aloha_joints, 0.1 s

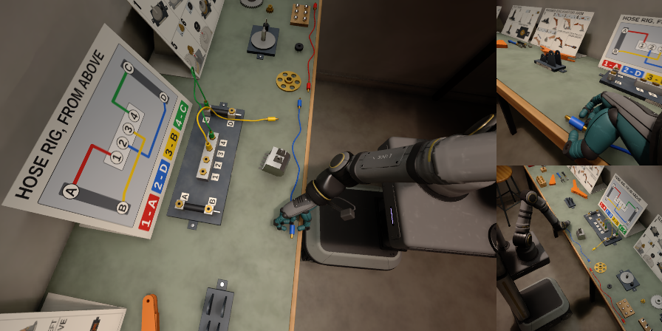R joints -46 37 -36 135 -45 -49 80, 425 166 819, -5 54 -84, 100 9 0, 16, tips 14 19 90, 14 59 92, 5 36 62. Torso joints 533. Base. Camera 538 267 1476, 2 -38 -92, -100 -9 1
[-0.805, 0.649, -0.628, 2.355, -0.782, -0.848, 1.405, 0.19, 0.014, 0.019, 0.090, 0.014, 0.059, 0.092, 0.005, 0.036, 0.062, 0.533, 0.000, 0.000, 0.000]

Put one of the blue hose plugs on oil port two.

[-0.805, 0.650, -0.628, 2.355, -0.780, -0.850, 1.403, 0.17, 0.015, 0.022, 0.090, 0.014, 0.057, 0.092, 0.005, 0.036, 0.062, 0.533, 0.000, 0.000, 0.000]
